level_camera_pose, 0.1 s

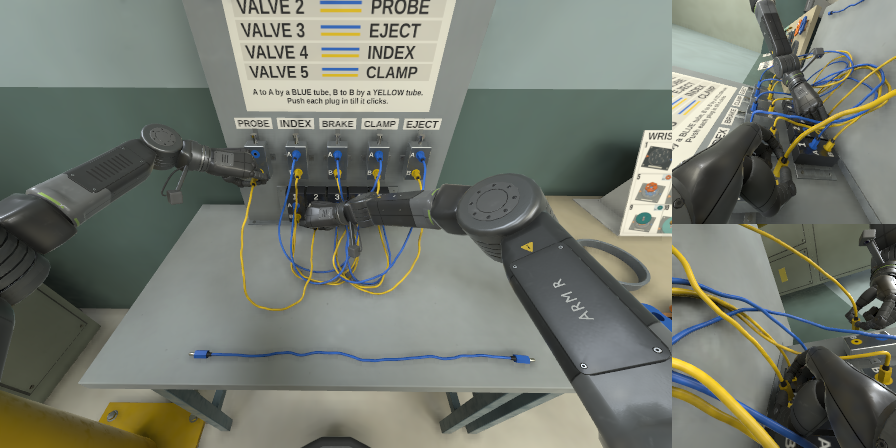R -63 504 558, -18 80 58, -98 -20 -4, 2, tips 19 35 106, 18 59 108, 7 45 63, -10 43 56, -22 42 51. L -215 353 564, 20 80 57, -98 21 5, 2, tips 19 -35 105, 19 -58 107, 7 -45 62, -10 -43 56, -22 -42 51. Base. Head 0 38. Camera 562, 0 66 75, 100 0 0
R484626389482580558402480496002t500500500i500500500m500500500r500500500l500500500 L446588391520580557402521505002t500500500i500500500m500500500r500500500l500500500 B500500500 E500500

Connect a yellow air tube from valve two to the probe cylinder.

R484627393482579558402480497000t501516490i504484490m500500499r500501499l500500499 L446588394519580557402520505000t500487493i502514490m500499500r500499499l501501500
